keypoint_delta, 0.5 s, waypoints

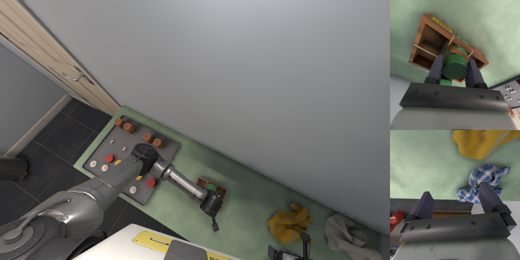R 357 713 -266, 0 100 0, 97 0 -26, 94. L 65 796 -68, 0 100 0, -100 0 -3, 46. Base. Head 15 69. Camera 883, 0 93 36, 100 0 0

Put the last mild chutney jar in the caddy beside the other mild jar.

R501499500499501499499501499 L500510500510500504490500496 B500500500 E500500
